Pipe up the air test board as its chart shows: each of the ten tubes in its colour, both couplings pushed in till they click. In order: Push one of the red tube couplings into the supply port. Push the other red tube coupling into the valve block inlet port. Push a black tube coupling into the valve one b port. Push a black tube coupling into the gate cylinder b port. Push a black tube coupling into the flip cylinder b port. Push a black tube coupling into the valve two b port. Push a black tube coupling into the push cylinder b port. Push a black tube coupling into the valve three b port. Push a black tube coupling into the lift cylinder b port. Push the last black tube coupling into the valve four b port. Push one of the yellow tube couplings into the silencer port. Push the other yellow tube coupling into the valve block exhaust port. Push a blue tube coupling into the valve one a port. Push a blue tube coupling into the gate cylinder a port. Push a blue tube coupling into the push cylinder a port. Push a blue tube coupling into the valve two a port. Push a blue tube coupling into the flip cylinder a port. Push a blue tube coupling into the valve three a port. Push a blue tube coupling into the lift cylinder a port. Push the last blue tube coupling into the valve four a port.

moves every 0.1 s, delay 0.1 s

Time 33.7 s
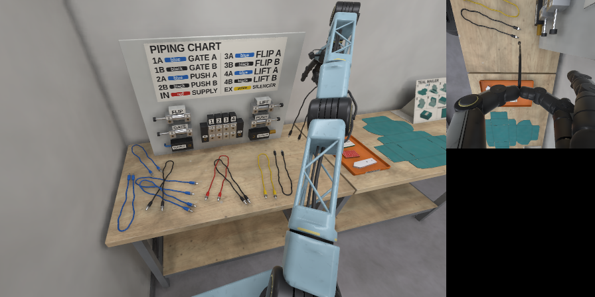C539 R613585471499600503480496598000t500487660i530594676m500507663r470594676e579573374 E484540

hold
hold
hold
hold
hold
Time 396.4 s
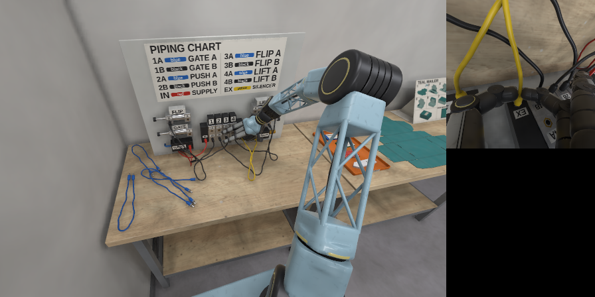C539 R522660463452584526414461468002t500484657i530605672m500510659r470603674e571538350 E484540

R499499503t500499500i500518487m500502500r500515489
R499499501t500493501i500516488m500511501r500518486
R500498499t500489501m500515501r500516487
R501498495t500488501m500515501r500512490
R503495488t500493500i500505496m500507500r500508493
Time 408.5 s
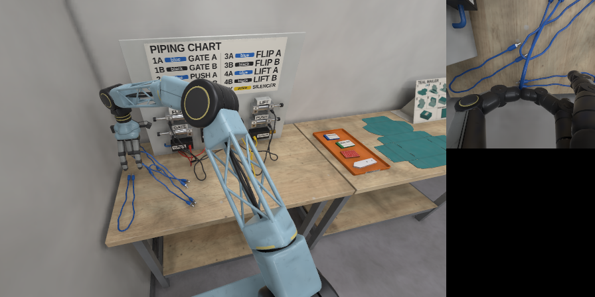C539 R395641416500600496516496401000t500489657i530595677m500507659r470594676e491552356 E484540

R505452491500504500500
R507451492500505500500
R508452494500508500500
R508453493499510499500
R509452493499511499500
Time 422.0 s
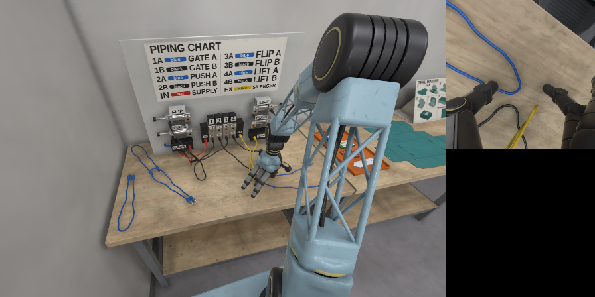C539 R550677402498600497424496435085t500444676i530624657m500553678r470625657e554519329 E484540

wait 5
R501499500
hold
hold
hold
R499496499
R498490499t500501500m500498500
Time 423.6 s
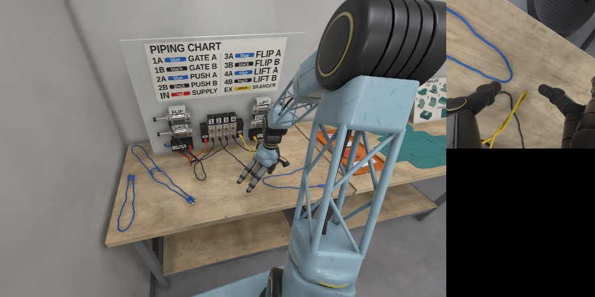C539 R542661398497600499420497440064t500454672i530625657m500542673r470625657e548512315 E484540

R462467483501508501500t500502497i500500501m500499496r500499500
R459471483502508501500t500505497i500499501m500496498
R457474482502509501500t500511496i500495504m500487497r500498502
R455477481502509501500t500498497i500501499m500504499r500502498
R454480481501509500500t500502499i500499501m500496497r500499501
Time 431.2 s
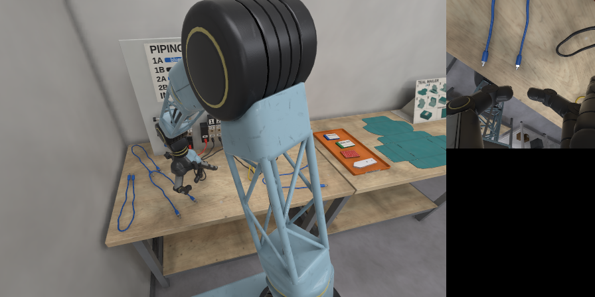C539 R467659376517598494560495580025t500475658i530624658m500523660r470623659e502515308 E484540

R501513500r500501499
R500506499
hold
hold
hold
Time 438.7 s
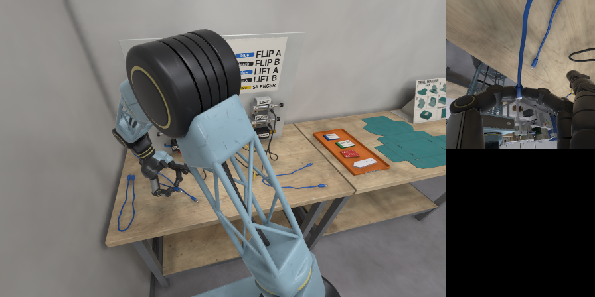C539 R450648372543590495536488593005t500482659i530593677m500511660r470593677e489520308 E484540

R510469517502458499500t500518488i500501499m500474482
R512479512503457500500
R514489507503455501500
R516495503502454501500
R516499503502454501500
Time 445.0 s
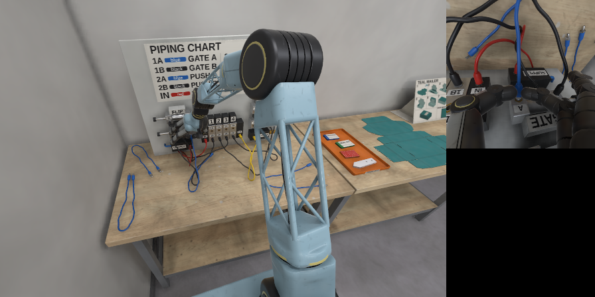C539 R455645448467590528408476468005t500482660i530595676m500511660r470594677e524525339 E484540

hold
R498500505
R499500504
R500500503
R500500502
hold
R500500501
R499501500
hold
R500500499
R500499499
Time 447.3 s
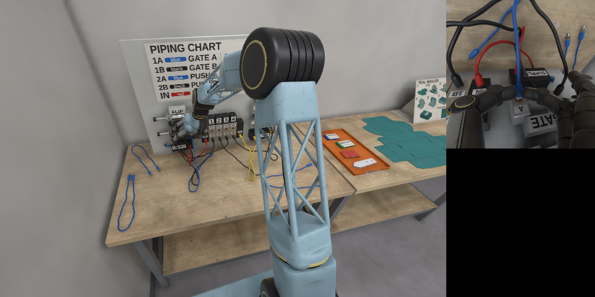C539 R455645446467590528408476470005t500482660i530595676m500511660r470595677e524525338 E484540

R500502499
R500502501
R499501502
hold
R499501500
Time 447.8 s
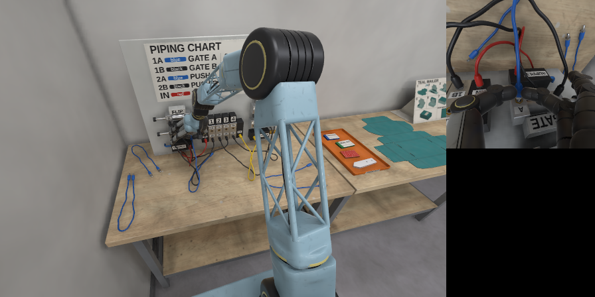C539 R455645446467590528408476470005t500482660i530595676m500511660r470595676e523525338 E484540

R498501498
R498500499
R498500499
R498499498
R499498499
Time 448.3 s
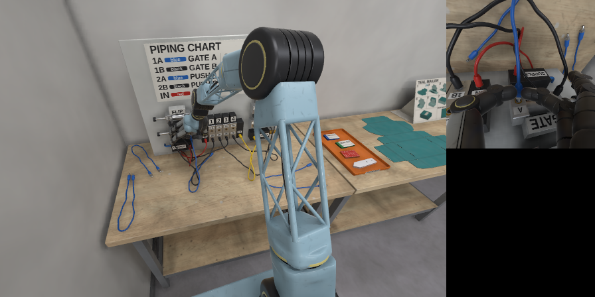C539 R455645446467590528408476470005t500482660i530595676m500510660r470594677e523524337 E484540

R499498499
R500499499
R501499499
R500499500
R499499501
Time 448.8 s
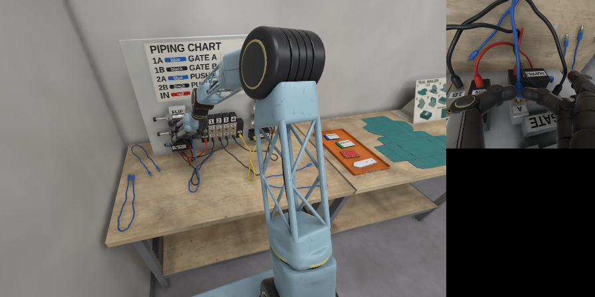C539 R455645446467590528408476471005t500482660i530595676m500511660r470594677e523524337 E484540

R499500501
hold
hold
R501500500
R502499499
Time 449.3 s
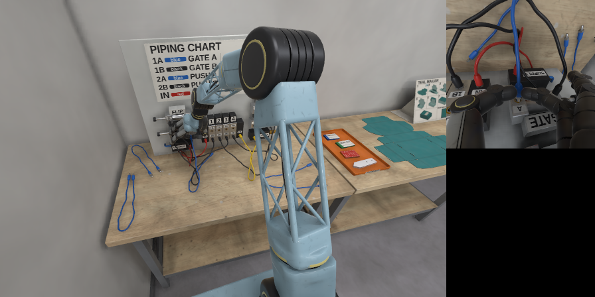C539 R455645446467590528408476470005t500482660i530595676m500511660r470594677e524524337 E484540

hold
R501500498
R501501499
R501500501
hold
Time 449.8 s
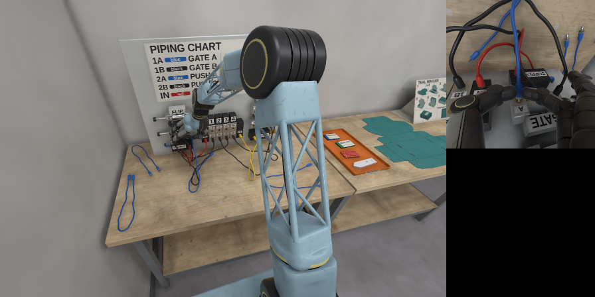C539 R456645445468590528407476471005t500482660i530595676m500511660r470594677e524524337 E484540

R499500501
hold
R500500501
R500499501
R500500501
hold
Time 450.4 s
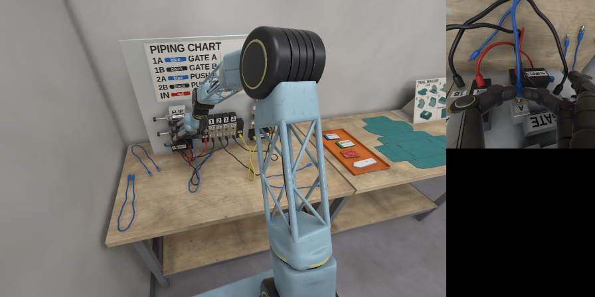C539 R456645446468590528408476470005t500482660i530595676m500511660r470594677e524524337 E484540

hold
R502501500
hold
R501501499
R500502499
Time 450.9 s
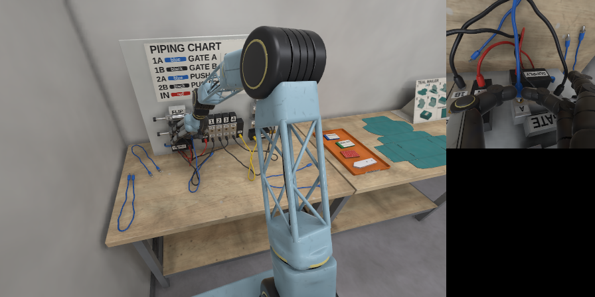C539 R456645446468590528407476471005t500482660i530595676m500511660r470594677e524524337 E484540

R499502500
R499500501
R500500502
R500500502
R500500501
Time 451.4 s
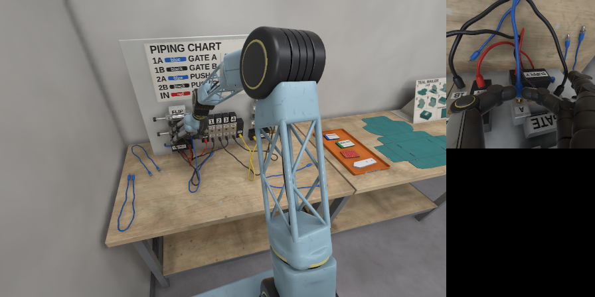C539 R456645446468590528408476470005t500482660i530595676m500511660r470594677e524524338 E484540

R500499501
R500500502
hold
hold
R501501501
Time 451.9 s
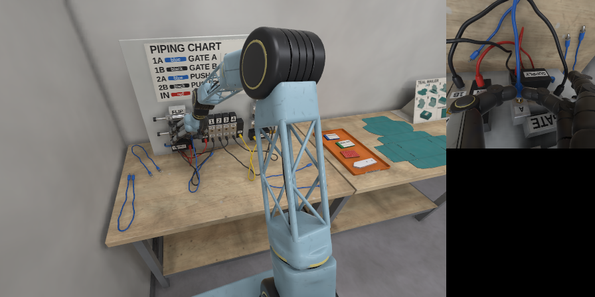C539 R456645446468590528408476470005t500482660i530595676m500511660r470594677e524524338 E484540

R501502500
R500502500
R500502499
R500502498
R499501500
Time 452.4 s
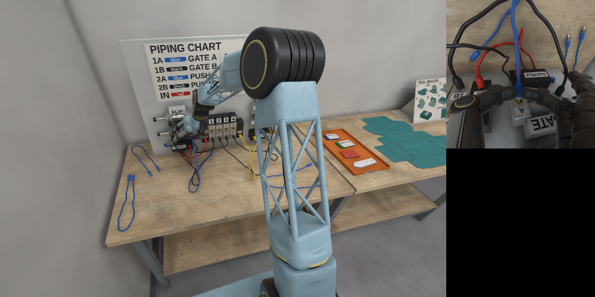C539 R456646445468590528407476471005t500482660i530595676m500511660r470594677e524524337 E484540

R498500502
hold
hold
R500500501
R499500500
R498500499
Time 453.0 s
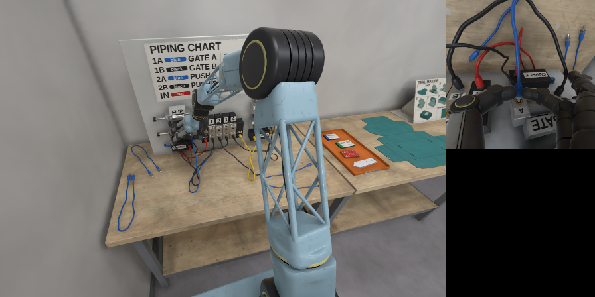C539 R456646446467590528408476471005t500482660i530595676m500510660r470594677e524525338 E484540

hold
R499501501
R500500502
hold
hold
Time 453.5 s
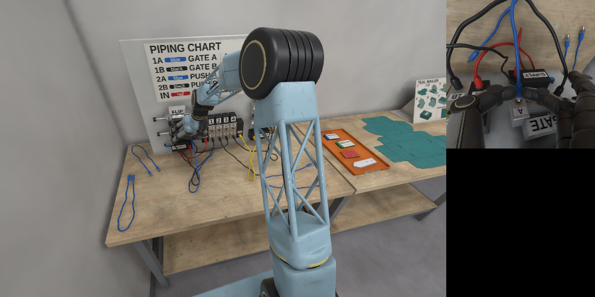C539 R455646446468590528408476471005t500482660i530595676m500510660r470594677e523525338 E484540

hold
R498500499
hold
R499500501
hold
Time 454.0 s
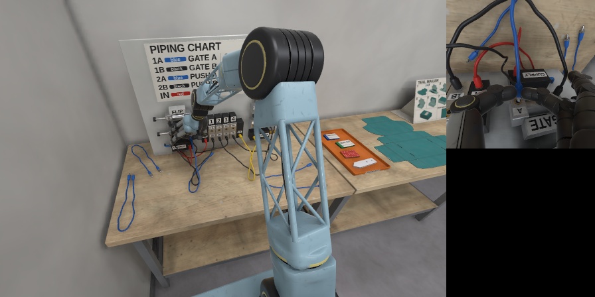C539 R455646446468590528407476471005t500482660i530595676m500510660r470594677e523525338 E484540

R499499502
R500500502
R500499501
R499498500
hold
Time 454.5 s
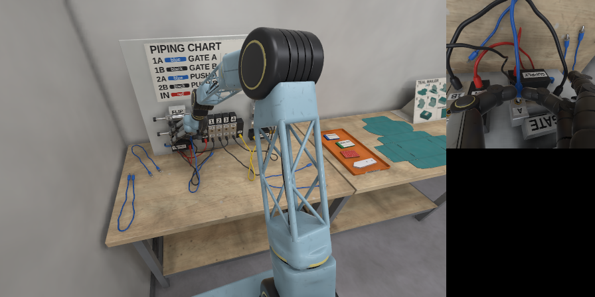C539 R455645446468590528407476471005t500482660i530595676m500510660r470594677e523524337 E484540

R499499499
R499498499
R499498500
R499499501
R499500502
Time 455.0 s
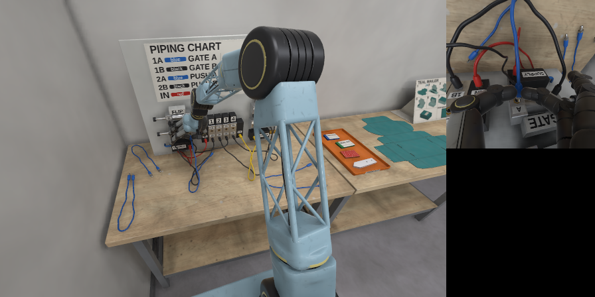C539 R455645445468590528407476471005t500482660i530595676m500510660r470594677e523524337 E484540

hold
R500500502
R500500501
R500499500
hold
R501499499
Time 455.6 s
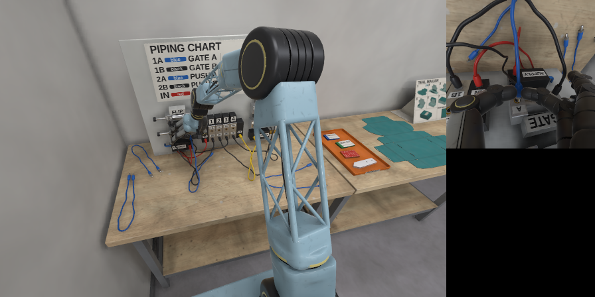C539 R455645445468590528407476471005t500482660i530595676m500510659r470594677e523524337 E484540

R501498499
hold
R500499501
R500500502
hold
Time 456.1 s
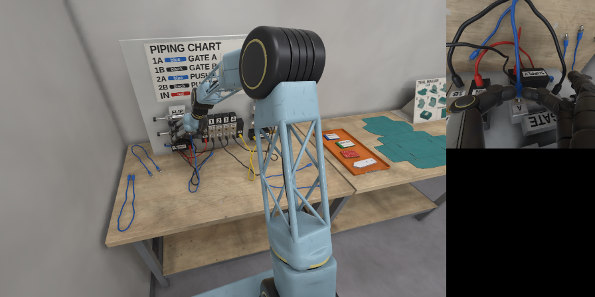C539 R455644446468590528407476471005t500482660i530595676m500510659r470594677e523524337 E484540

hold
R499500501
R499500502
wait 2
R500499501
R501499500
hold
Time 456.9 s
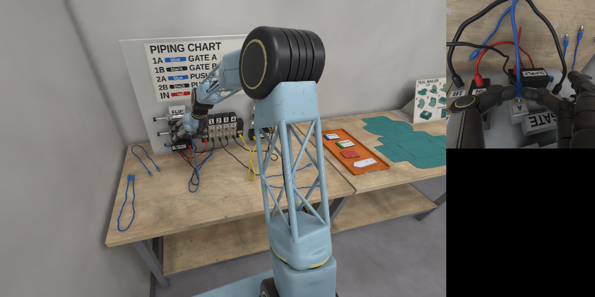C539 R455644446468590528407476471005t500482660i530595676m500510659r470594677e524524337 E484540

R502500499
hold
R500500501
R499500502
R500500502
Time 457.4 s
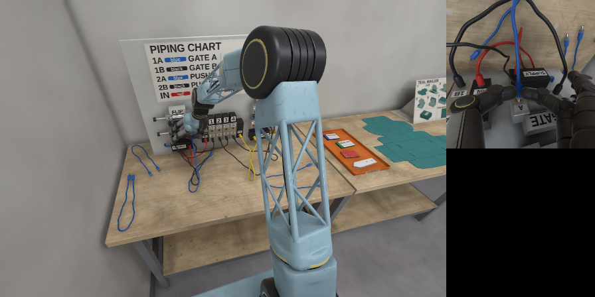C539 R456644446468590528407476471005t500482660i530595676m500510659r470594677e524524337 E484540

hold
hold
hold
R501500500
R502500500
R502501500
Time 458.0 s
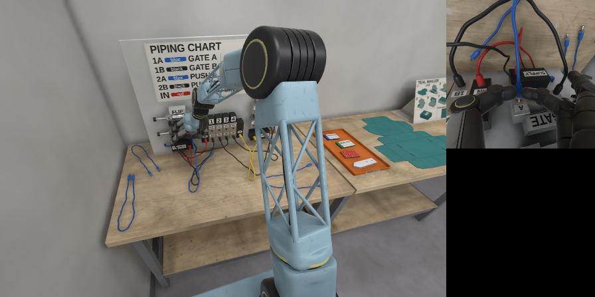C539 R456644446468590528407476471005t500482660i530595676m500510659r470594677e524524337 E484540

R501501499
R501501500
R500500501
R500500502
hold
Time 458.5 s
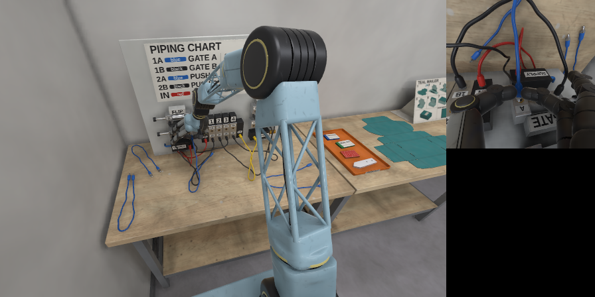C539 R456645446468590528407476471005t500482660i530595676m500510659r470594677e524524337 E484540

R500500501
R499500502
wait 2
R500500501
R500502500
hold
R501501499
R501501499
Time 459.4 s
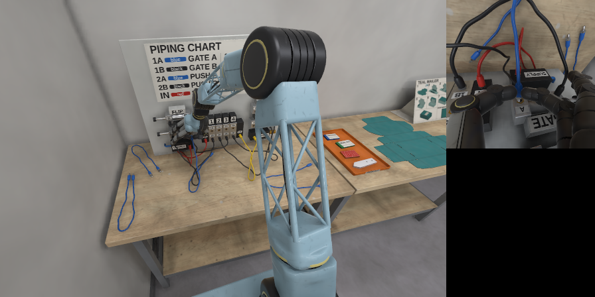C539 R456645446468590528407476471005t500482660i530595676m500510659r470594677e524524337 E484540

R500501500
R499501502
Rt500519487m500475484
R500500502t500521486m500473482
hold
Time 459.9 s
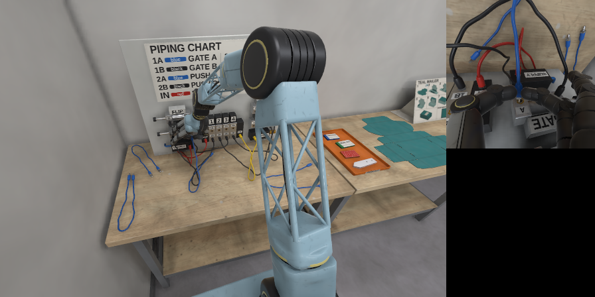C539 R456645446468590528407476471005t500482660i530595676m500510659r470594677e524524338 E484540

R500500502
hold
R499501501
R499502500
hold
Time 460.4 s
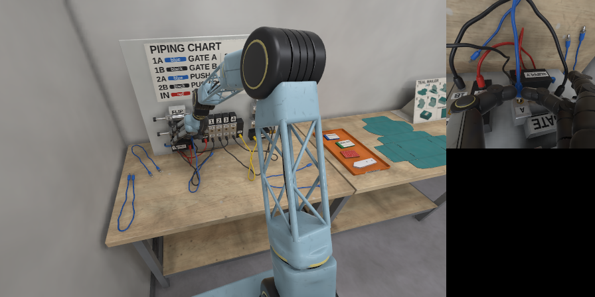C539 R456646446468590528408476471005t500482661i530595676m500510660r470594677e524524338 E484540

R500502499
R499501499
R499500501
R499500502t500518487i500498501m500476485r500499500
Rt500518488m500477486
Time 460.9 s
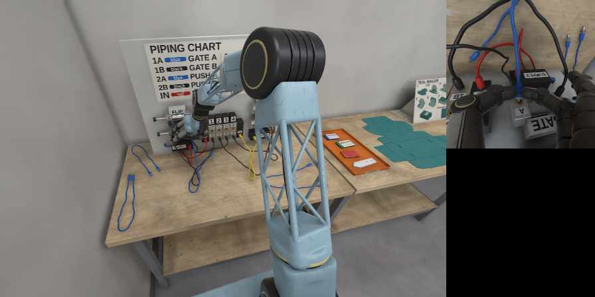C539 R456646446468590528407476471005t500482661i530595676m500510660r470594677e524525338 E484540

Rt500520486i500499501m500475483
R500501502t500521485m500472481r500501500
hold
R500500501
hold
hold
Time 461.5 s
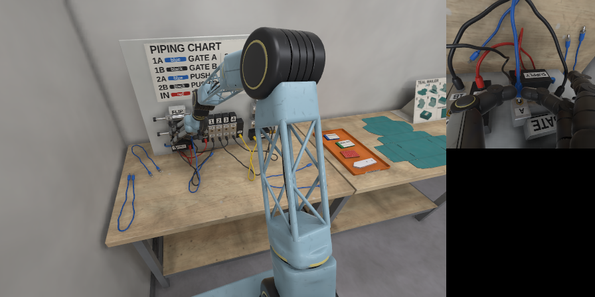C539 R456646446467590528408476470005t500482661i530595676m500510660r470595676e524525338 E484540

R501500497
R502500493
R503498487t500520486m500474483r500499500
R503494483t500517489i500496501m500479487r500498501
R504484482t500514491i500495502m500484491r500496501
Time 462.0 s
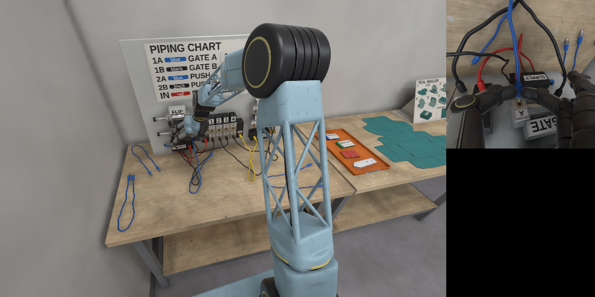C539 R457645441468590528407476471005t500482661i530594677m500510660r470593677e525522334 E484540

R504473485t500513492i500498501m500486492r500498501
R505463490499501501500i500501500m500484491r500500499
R508458496498501503500t500515490i500503499m500481489r500503499
R517462499495501507500t500517489m500479487r500504498e513491485
R527471499493501512500t500519488i500502499m500477485e517494490
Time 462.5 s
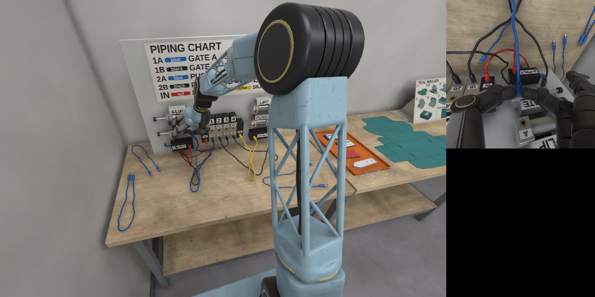C539 R462627436464590526408471473005t500482661i530593677m500510661r470590678e530515323 E484540

R536482498492501517500t500520486m500474482e522497496
R542492498491502519500t500522485m500472480e522500502
R542504499491502520500e522504510
R540513498491501520500
R534522499493500516500
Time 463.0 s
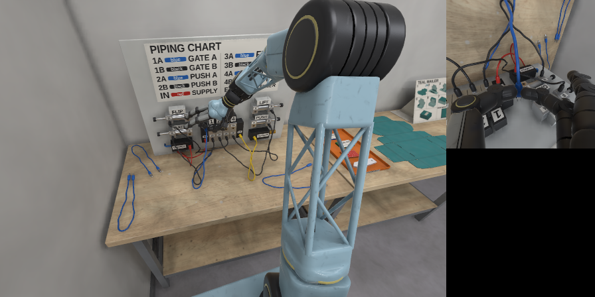C539 R482624434438577515422440482004t500482661i530594677m500510660r470594676e542516324 E484540

R524532501495500511500e527516527
R510537506497500507500
R502536513
R497529520t500521485m500474482
R495520525t500518487i500499500m500478486r500499500
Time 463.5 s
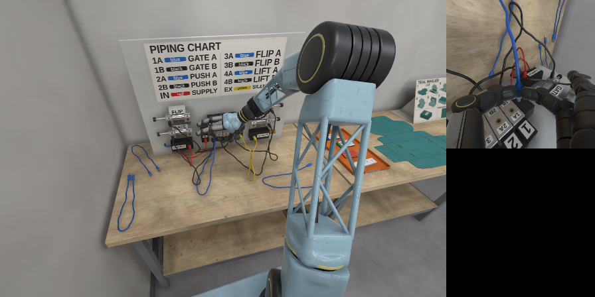C539 R487641439429570511429431485004t500482661i530594677m500510660r470594676e550525339 E484540

R495512525t500519486m500476484
R496508521t500521485m500473482r500501500
R497504515t500522484i500501500m500472480
R499502509t500519487i500499500m500476485r500500501
R499500504t500516489i500496502m500481489r500495502
